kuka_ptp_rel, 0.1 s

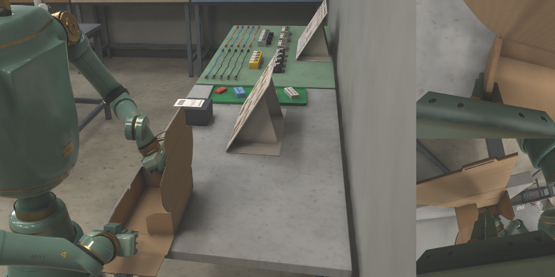R joints 25 50 -52 87 -72 63 -119, 374 -169 56, 0 90 -44, -100 -1 -1, 5. L joints 21 30 -56 112 36 -97 90, 404 138 23, 46 0 -89, 3 -100 1, 9. Torso joints 395. Base. Camera 806 -1053 805, -20 87 -45, 98 21 -4

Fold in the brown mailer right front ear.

R: PTP_REL {A1 -3.85, A2 3.56, A3 0.87, A4 4.21, A5 0.87, A6 -2.83, A7 -0.19}
R: GRIP(0.0)
L: PTP_REL {A1 -0.03, A2 0.01, A3 0.00, A4 0.05, A5 -0.02, A6 -0.03, A7 0.03}
L: GRIP(0.4)
